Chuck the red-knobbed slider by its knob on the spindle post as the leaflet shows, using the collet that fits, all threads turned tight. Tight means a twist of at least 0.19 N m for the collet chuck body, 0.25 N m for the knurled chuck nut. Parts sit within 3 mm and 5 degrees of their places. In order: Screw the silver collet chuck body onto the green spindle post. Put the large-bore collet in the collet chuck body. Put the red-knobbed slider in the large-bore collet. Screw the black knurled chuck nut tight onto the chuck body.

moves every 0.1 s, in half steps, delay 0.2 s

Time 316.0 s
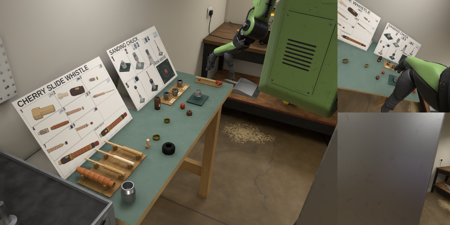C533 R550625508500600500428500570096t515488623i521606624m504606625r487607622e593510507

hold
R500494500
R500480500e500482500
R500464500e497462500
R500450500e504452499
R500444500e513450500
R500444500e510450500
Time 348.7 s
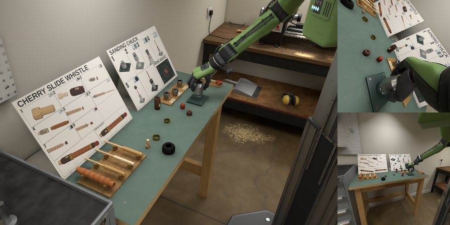C533 R536669556496597524400497494040t514517624i524572625m506572625r490540565e618575557

R497498502489610498500t504534490i498482495m499484495r500500497
R497500502493612500500r500500497
R498500501497612500500i498482495
R497500500500614497500m500486496r500500497
R497500500505614496500
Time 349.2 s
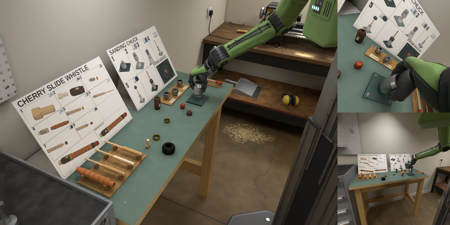C533 R536669557513599509436502577038t514518625i524571625m506570624r490540561e613589547

R496500498508612494500
R498500497512612493500r500501498
R496500495516606495500t503527494i498487497m500489497
R498498494521586504500t502509499i499495499m500496499r499500500
R499498496521562512500t502498500i500500499m500499499r500499501
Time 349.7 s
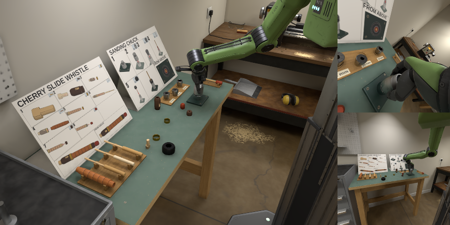C533 R537669557520598499530494595038t512519624i524572625m506572625r490541557e590600532

R500498497514532509500t503496500i500500499m500499499
R502498499506512505500t503495500i500501500m500500499
Rt501495500i500502500m500501499
Rt501493500i499508500m499507499r500500504
Rt501496500i499508500m499507500r500500505
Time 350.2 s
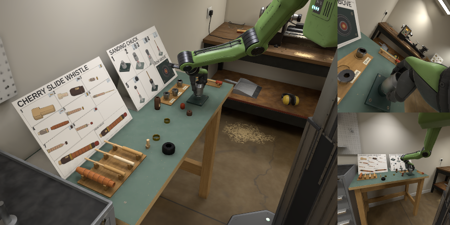C533 R536669556515599504557489582046t514515624i524575625m507576625r490540558e585601529

Rt501499500i499505500r500500505
R501500502499496498500i500501500m500501500r500500504
R500500503491480492500t500501500i500499500r500500503
R498500504485458486500
R500500503480428490500
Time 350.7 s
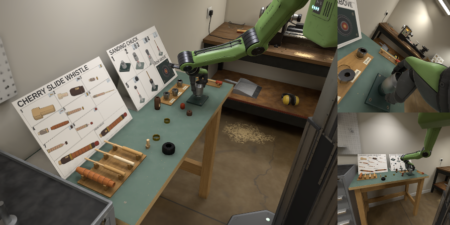C533 R536669556517599502552489585056t515512624i524582625m506582625r490540565e585601529

R500500500482404499500
R502500499486392505500
R502500499490388507500
R502500496495388506500
R500500493498388504500t500504500i500496500m500496500
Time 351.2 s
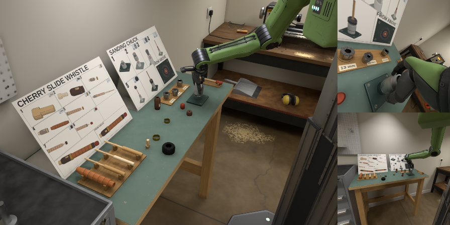C533 R536669557518598504472501596055t515512624i524582625m506582625r490540566e605595540

R500502493501388502500t500505500i500495500
R501502494504388502500t500505500i500495500m500496500
R502500496510388503500t500504500i500495500m500496500
R503500498512392503500t500499500i500495500m500496500
R503500498514412505500i500495500m500496500
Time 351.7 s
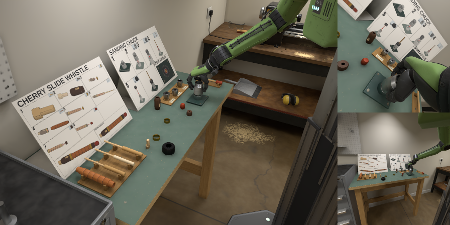C533 R536669556505598519404500527046t515516624i524576625m506577625r490540566e617580554

R502502499514438505500i500495500m500496501
R500502500503486500500i500501500m500496501
R498500501490534497500i500501500m500496500
R497498502484576495500m500494500
R497500502483598498500t500507499i500495499m500496498
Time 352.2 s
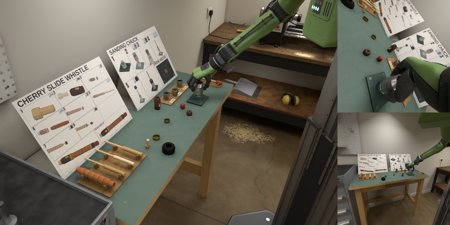C533 R536669556496597524400497494043t515514624i524574626m506572626r490540566e618576557

R498500504487610500500t501520497i499489498m500491497r500500498
R501500504492612499500t502531493i498484496m500485494r500500497
R500500503497614500500t503533492i498484496m500484494
R500500503500614497500t503533491i498483496m499482494r500500497
R498500501505614494500r500500497
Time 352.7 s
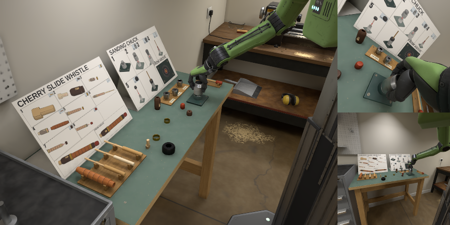C533 R536669557513599508436502577038t515518624i524571625m506571625r490540563e613589547

R500500500508612491500
R499500498512610493500i498483495r500500497
R500500497518606497500t503525494i498487497m500486495
R502500496521586504500t502508499i499495499m500495498r500500501
R502500496519558508500t502498500i499500500m500500499
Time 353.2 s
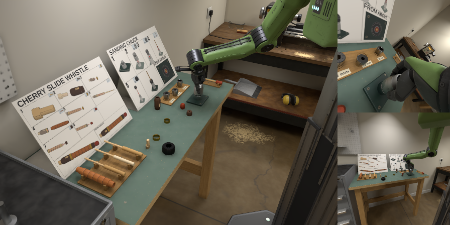C533 R536669557520598499530495595037t513519624i524571626m505572626r490540559e590600531

R503498498506514501500t502496500i500501499m500500499
R500498500490470493500t501495500i500501499m500501499
R500498503482430493500t500495500i500502499m500502499
R500498503482404499500t501494500i499508500m500508499r500500502
R503498500485390504500t501497500r500500504
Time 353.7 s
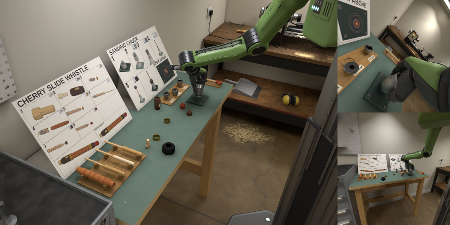C533 R536669556520598499530495595046t514515624i524575625m505576625r490540561e590600531

R502500499490388507500i500505500m501504500r500500504
R502502499495388506500r500500503
R502502496498388504500t500506500i500496500m501496500r500500502
R501500494502386503500i500495500m500495500
R501500494504388502500i500495500m500495500
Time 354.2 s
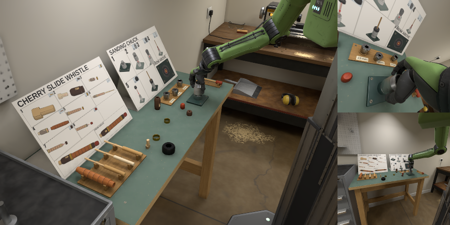C533 R536669557514599509437502577054t515513624i524581625m506581625r490540566e612590546

R502500496510388503500t500499500i500495500m500495500
R503502498514392502500i500495500m500495500
R502502499515410504500i500495500m500495500
R502502499514438505500i500495500m500495500
R500500500501486502500i500495500m500501500
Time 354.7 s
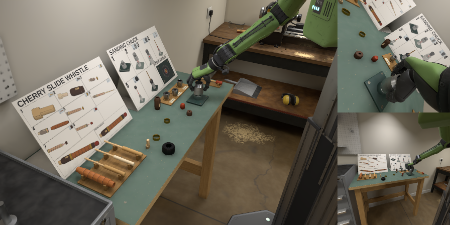C533 R536669556496597525400497494044t515515624i524573625m506573625r490540566e618576557

R498500501490534497500t500507500i499498500m500498500
R497500502484574495500t501520497i499492498m500492497r500500497
R498500504483598498500t503531493i498486496m499486495
R498498504486610498500t504532491i498484495m499485494r500500497
R497500502492614499500t504533491i498482495m499483495r500500497
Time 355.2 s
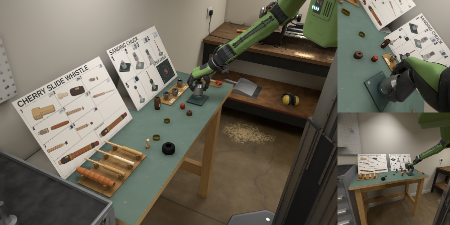C533 R536669557504598518404499527039t514517624i524571625m506571625r490540564e617580554

R497500502497614500500m500484495r500500497
R498498501500612497500r500500497
R497500500504612495500t505533490r500500497
R497500500508612494500
R498498497512612493500r500501497
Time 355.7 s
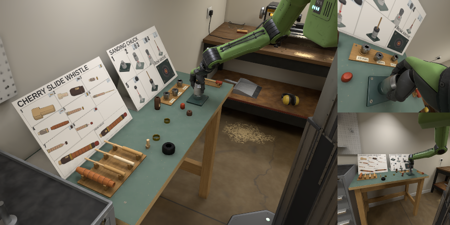C533 R537670557517599503472502596038t513517624i525570625m506570625r490540560e605595540

R498498497516608495500t504526494i498487497m500488496r500501499
R496498495520588503500t501508499i499495499m500495499r500500501
R499498496521562512500t501498500i500500499m500499499
R500498497514532509500t503496501i500500499m500499499
Rt502494501i500501500m500500499
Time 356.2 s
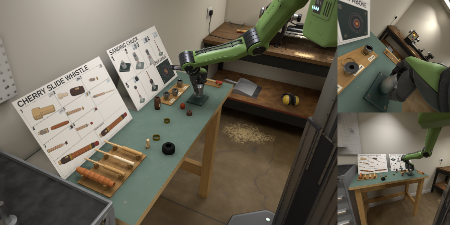C533 R536670556517599502552490585040t511519624i525573626m506574626r490541559e585601529

R499498498503502500500t501495500i499502500m500501499
R499498498t501495500i499508500m500507499r500500503
Ri498508500m500507500r500500505
Rt501499500i499506500m500506500r500500505
R501500502i500501500m500501500r500500504
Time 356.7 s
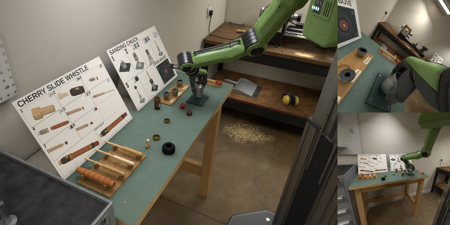C533 R536670556515599503557489582054t514511624i524581625m506581625r490540562e584601528

R502500503t501501500i500499500
hold
R501498502
hold
hold
hold
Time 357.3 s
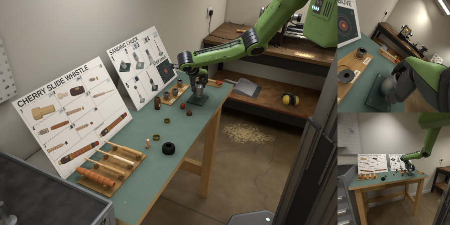C533 R537669557515599504556488582055t515512624i524581625m506582625r490540566e585601529

R500500500492480493500
R497500500483456488500
R498500501480426490500
R500500503482404499500
R503500500486392505500
R503500498490388507500
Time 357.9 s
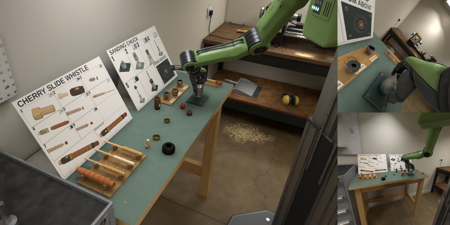C533 R536669557521598499521496598054t515512624i524581625m506582625r490540566e595599534

R502502496495388506500
R501502494498388504500t500504500i500496500m500496500
R501500494501388502500t500505500i500495500
R501500494504388502500i500495500m500495500
R501500494510388503500t500504500i500495500m500496500
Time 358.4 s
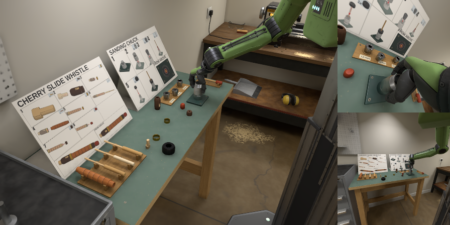C533 R537669557513599511429502571051t515514624i524579625m506580625r490540566e615586550

R504500495512392503500t500499500i500495500m500496500
R503502498515412504500i500495500m500496500
R502502499514438505500i500499500m500496500
R500502500503486500500i500501500m500496500
R501500502490534497500i500501500m500496500
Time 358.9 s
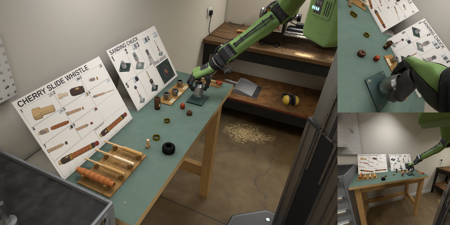C533 R536669557494596526401497489043t515515624i524573626m506573625r490540566e618575557

R498498504482574496500t500506500i500497500m500498500
R498498504483598498500t501519497i499490498m500493497r500500498
R498500504487610500500t502530492i499485496m500487495r500500497
R498500501492612499500t504532491i498483496m499485495
R498500501497612500500t505533490i498482495m499484495r500500497
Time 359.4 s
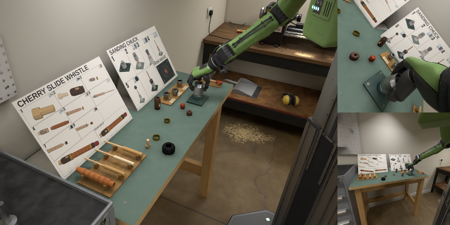C533 R537669557506598516407500537039t514518624i524573625m506571625r490540565e617582552

R496500501500614497500r500500497
R496500501504614495500m500485495
R494500499510612493500m500486495r500500497
R496500501512610493500
R494500499518606497500t504525494i498487497m500489496
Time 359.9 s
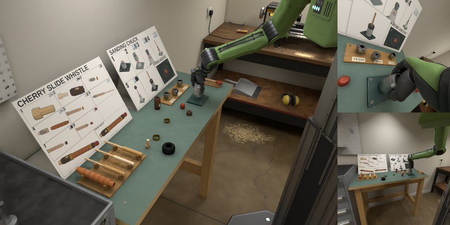C533 R537670557518598502482501598037t514518624i524572625m506570625r490540560e601598537

R496498498521586504500t502509499i499496499m500496499r500500501
R499498498519558508500t503498500i500501500m500499499
R500498503506514501500t503496500i500501499m500499499
R498498504490470493500t503495500i500502500m500500499r500500501
R498496504482430493500t501495500i500503500m500502499
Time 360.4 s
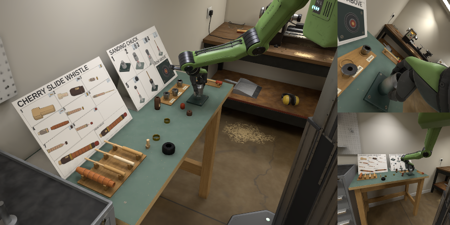C533 R537670556517599502552490585041t512518624i525574625m506573625r490540559e585601529

R501498502483404500500t501494501i500507501m500508500r500500503
R503500500486392505500t501497500i499505500m501508500r500500504
R504500499490388507500t501499500m501505500r500500504
R503500498495386506500i499501500m500501500r500500503
R502502496498386504500t501506500i500496500m500496500r500500502
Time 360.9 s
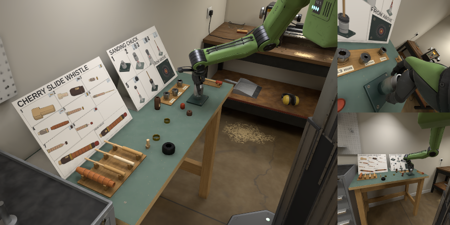C533 R536669557518598502482501598055t514511624i524580625m506581625r490540563e605595540

R500502497501388502500i500495500
R500500497506388501500t500506500i500495500m500496500r500500501
R500500497510388503500t500504500i500495500m500496500
R502502496512392503500t500499500i500495500m500496500
R502502496515412504500i500495500m500496500
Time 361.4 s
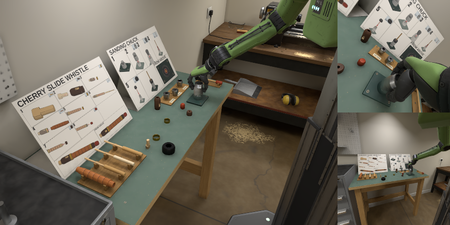C533 R537669557507598517407500537045t515516624i524576625m506577625r490540566e617580554

R502502499514438505500i500501500m500496500
R501500502504480502500i500501500m500496500
R500500503493520498500m500496500
R497500502486556495500t500506500i499496500m500498500
R497500502485580496500t501519497i499490498m500492497r500500498
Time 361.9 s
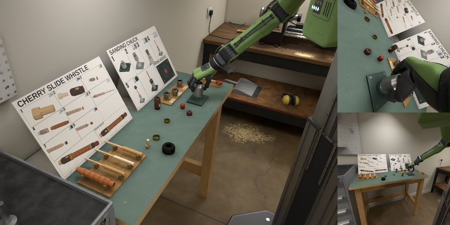C533 R536669557493596526401497485043t515515624i524575626m506572625r490540566e618575557

R498500501486592498500t502530492i498484496m499487495r500500497
R498500501490596500500t504532491i498483496m499485495
R498498501493596500500t504533491i498482496m499484495r500500497
R497500502497596500500r500500497
R497500502500596497500i498482495m500485495
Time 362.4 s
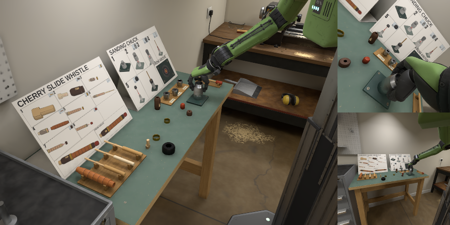C533 R537670557510599512417501556038t514519624i524572625m505570624r490540563e615586550

R497500500502590496500t504534490r500500497
R497500500505570496500
R497500500505550496500
R499500498503526498500t506534490r500501498
hold
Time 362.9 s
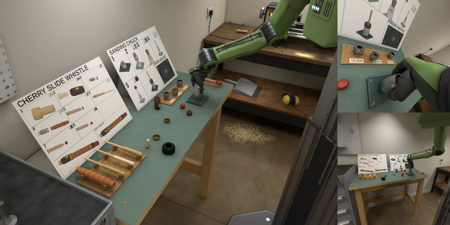C533 R537670557517598503478501597037t513518624i524571625m505570625r490540559e603597539

R499500498500500500500
Rr500501499
R496500498500502500500
R496500498502516499500
R497500500505532496500r500501499
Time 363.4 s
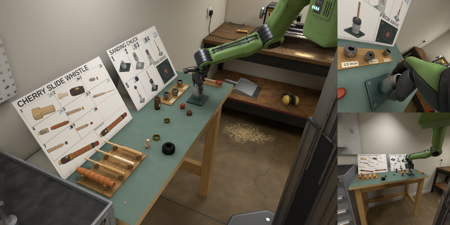C533 R537670557518598502485501599037t514518624i524572625m505570625r490542557e602597538

R497500500506548495500
R494500499509558496500
R496498498510554497500
R497498500509542498500
R498498501506524498500
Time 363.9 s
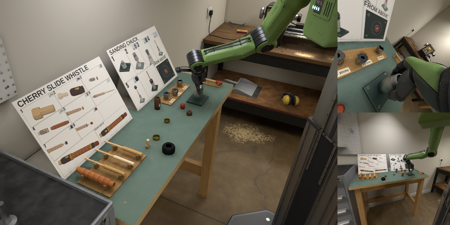C533 R537670557521598499522496597037t512519624i524572625m505571625r490543556e590600532

R498498501t509532490
R498498501503502500500
hold
Rt510531491i497481495m500482493
R498498501503500500500
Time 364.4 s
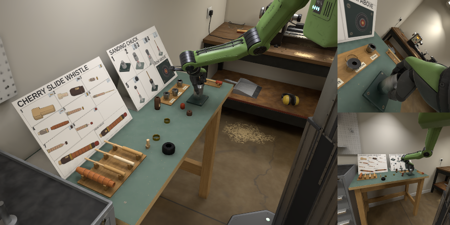C533 R537670556522598498537493593037t512520624i524573625m505572626r490543556e587600530

R498498501506510501500
R498498501511522504500
R500498500516534511500
R500498500520538517500
R502498499520534517500t511530491i498479494
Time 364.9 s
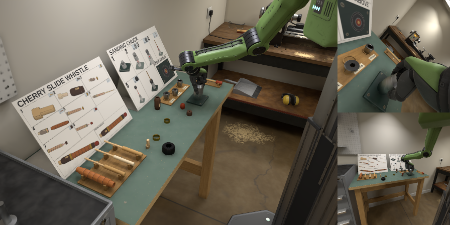C533 R537670556519598500547491588037t512521624i524573626m506572626r490543556e585601529

R503498500516528515500
R501498502512516509500
Rt513530491i496479494
hold
Rt514530491
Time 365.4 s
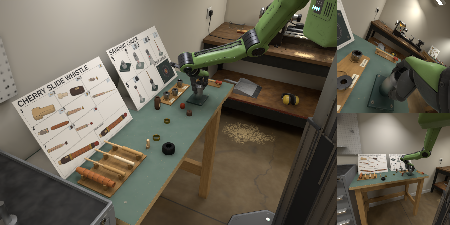C533 R537670556508599508566488574037t511521623i525573626m506573626r490543556e585601528

Rt511523494i497484496m500485495
R500496503t504508499i499494499m500495499
R498494504502498499500t499499500i500501500m500501500
R496496505493484490500t499498500i500502500m500502500
R496496505483464480500t500497500i500503500m500503500
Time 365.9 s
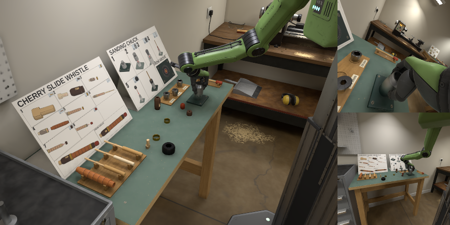C533 R537670556508599508566488574039t511520624i524575626m506574626r490543556e585601528

R499498508476434478500t500496500i500504500m500503500
R500500507475408484500t502493500i500506499m500507499r500498504
R504502505481394494500t503495500i499504499m500505499r500497506
R503502500486390505500t504505501i499494500m500494500r500498510
R503500498492390509500t503506501i499495500m500495500
